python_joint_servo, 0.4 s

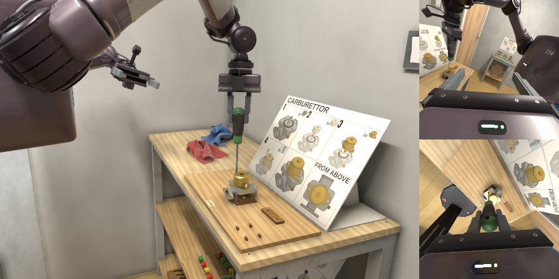R joints 127 6 -136 76 -68 47 -72, 552 -112 236, -9 -9 -99, 68 -74 1, 32. L joints 13 68 -3 112 -63 63 -118, 391 179 327, -14 -99 -7, -94 11 33, 110. Torso joints 738. Base. Camera -20 -769 427, 56 78 -28, 81 -58 1
right.servo_j([2.219, 0.105, -2.374, 1.328, -1.184, 0.828, -1.253])
right.gripper.move(0.032)
left.servo_j([0.229, 1.193, -0.050, 1.947, -1.102, 1.099, -2.058])
left.gripper.move(0.110)
torso.move(0.738)
base.move(0.000, 0.000, 0.000)

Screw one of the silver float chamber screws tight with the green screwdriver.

right.servo_j([2.234, 0.122, -2.345, 1.400, -1.173, 0.733, -1.818])
right.gripper.move(0.000)
left.servo_j([0.231, 1.193, -0.055, 1.945, -1.102, 1.099, -2.060])
